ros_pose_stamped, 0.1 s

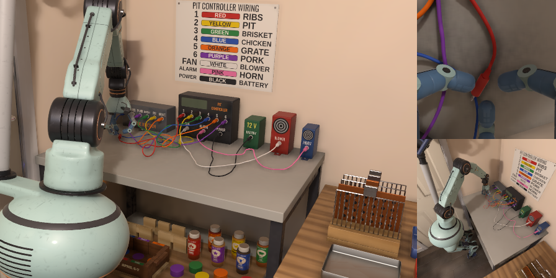R 466 238 24, 5 3 -100, -44 90 0, 27, tips 0 -21 133, 19 10 133, -19 11 133. Base. Camera -884 -747 529, 87 39 -30, 42 -91 4
pose: {position: {x: 0.4656, y: 0.2381, z: 0.0241}, orientation: {x: -0.228, y: 0.973, z: 0.008, w: 0.028}}
gripper: {position: 0.0270}
thumb: {thumb_x: 0.0000, thumb_y: -0.0212, thumb_z: 0.1327}
index: {index_x: 0.0188, index_y: 0.0102, index_z: 0.1327}
middle: {middle_x: -0.0189, middle_y: 0.0112, middle_z: 0.1327}
base: {forward: 0.0000, left: 0.0000, turn_left: 0.000}

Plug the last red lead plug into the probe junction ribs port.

pose: {position: {x: 0.4676, y: 0.2419, z: 0.0206}, orientation: {x: -0.243, y: 0.968, z: 0.019, w: 0.060}}
gripper: {position: 0.0267}
thumb: {thumb_x: 0.0000, thumb_y: -0.0211, thumb_z: 0.1327}
index: {index_x: 0.0186, index_y: 0.0099, index_z: 0.1325}
middle: {middle_x: -0.0189, middle_y: 0.0110, middle_z: 0.1327}
base: {forward: -0.0001, left: -0.0002, turn_left: 0.000}
